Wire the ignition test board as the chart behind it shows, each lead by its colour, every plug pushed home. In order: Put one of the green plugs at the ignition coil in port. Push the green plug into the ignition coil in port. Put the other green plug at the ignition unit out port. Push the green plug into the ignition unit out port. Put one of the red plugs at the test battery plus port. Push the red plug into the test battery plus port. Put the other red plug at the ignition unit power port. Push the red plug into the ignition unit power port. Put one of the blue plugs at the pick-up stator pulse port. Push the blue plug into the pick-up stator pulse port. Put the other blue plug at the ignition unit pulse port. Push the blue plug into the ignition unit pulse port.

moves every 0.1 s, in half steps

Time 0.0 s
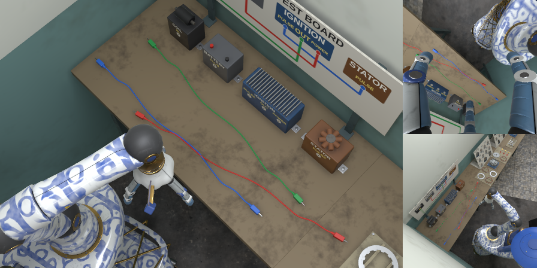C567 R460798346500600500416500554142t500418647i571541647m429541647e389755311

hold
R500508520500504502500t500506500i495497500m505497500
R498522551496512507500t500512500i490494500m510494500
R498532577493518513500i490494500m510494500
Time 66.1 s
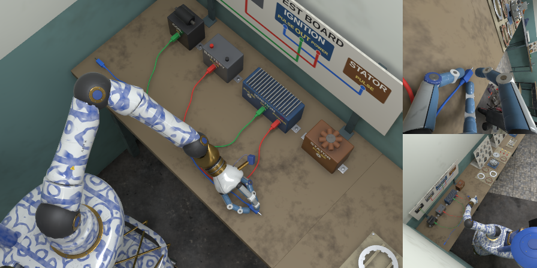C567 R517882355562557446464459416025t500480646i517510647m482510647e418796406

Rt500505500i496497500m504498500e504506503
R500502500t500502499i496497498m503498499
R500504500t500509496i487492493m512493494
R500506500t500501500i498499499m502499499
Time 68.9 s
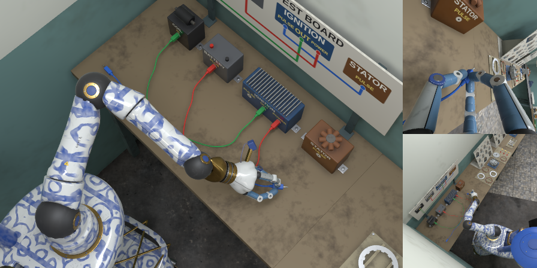C567 R534862364583556497526458413007t500486646i505503643m487508646e418802409

R543506519503460496500t500503498i502501501
R543510519502460498500t500503499m502496499
R543514519502460498500t500503499i502501501
R543516521502458498500t500504498i501500500m503495498
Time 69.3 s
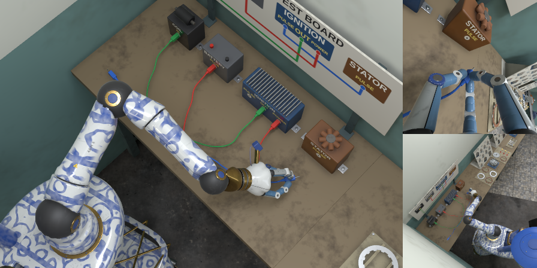C567 R543864369581555521549458423009t500485646i507504644m486508646e431807405

R541518521502458498500m503496498
R539520520500460498500t500503498i501501500
R539522520502460498500
R538522522502460498500t500505498i498499499m505495497
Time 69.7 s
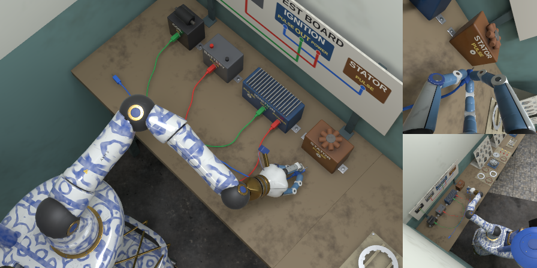C567 R551868375571554544569458441010t500485646i508504644m486508646e445811396

R536522524502466498500t500507497i496498498m507494496e554534456
R535520526502476498500i495497498m508493496e539534467
R530518523502484498500
R518510512i499499499m506493496
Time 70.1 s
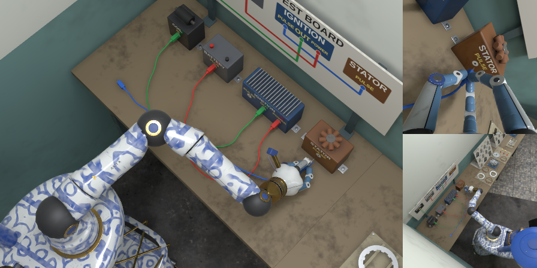C567 R558872381561554558579458455006t500486646i504502642m487508646e454817389

R507502504t500505498i501500501m505493497
Rt500504498i502501501m503494497
Rt500504499i503502502m503495498
Rt500503498m502495498
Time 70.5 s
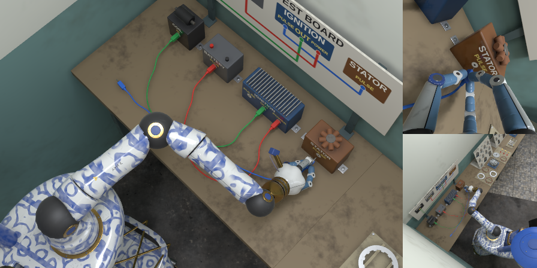C567 R559873381561553559579458456007t500486646i505502643m487508646e455818388

Rt500503499i503502501m502496498
R502500502i502501501m502496499
R503500507m503496498
R504502509t500505498i499499500m504495498
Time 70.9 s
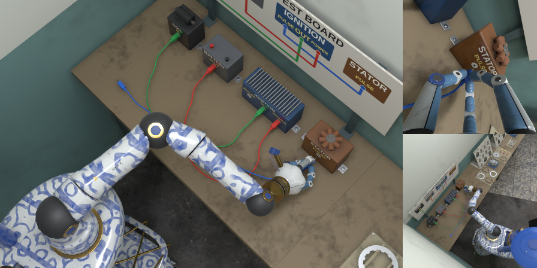C567 R559873382561553558579458455010t500485646i507504644m486508646e455818388

R507504506t500504498
R509504504i499500500m504496498
R510504502t500503499i501501500m503496498
R507504504m502497498
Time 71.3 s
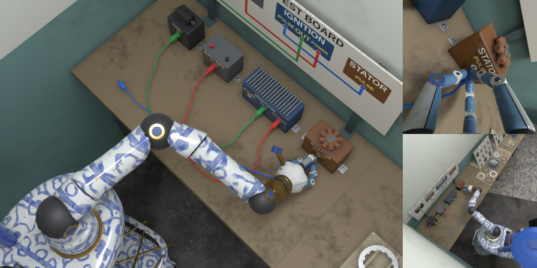C567 R561873383561553559579458455009t500485646i507504644m486508646e456819388

R505500503t500502499m502497499
R505498505t500506498i498499499m505495497
R505498503t500510495i492495495m511492494
R505498503t500513493i488493492m516489490
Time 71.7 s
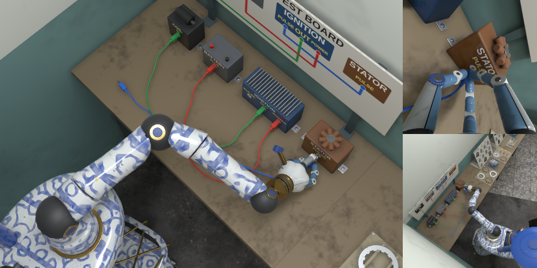C567 R562874384561553559579458455009t500486646i507504644m486508646e456819387

R505498507i490494494
R506498509t500512494i494496496m514489491
R506498511i494496496m514488491
R506500509i493496496
